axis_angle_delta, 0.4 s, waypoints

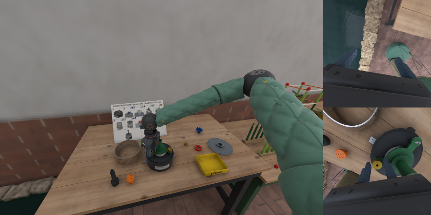R 631 -64 116, -1 0 -100, 68 -73 0, 36. L 387 578 342, 0 0 -100, 0 -100 0, 110. Base. Camera 149 -15 640, 88 -19 -44, -21 -98 0

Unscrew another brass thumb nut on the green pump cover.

right position: 0.0 0.0 0.0; rotation: 0.00 -0.01 -1.00 50.7
left position: 0.0 0.0 0.0; rotation: 0.68 -0.73 -0.06 0.1
base: 0.0 0.0 0.0
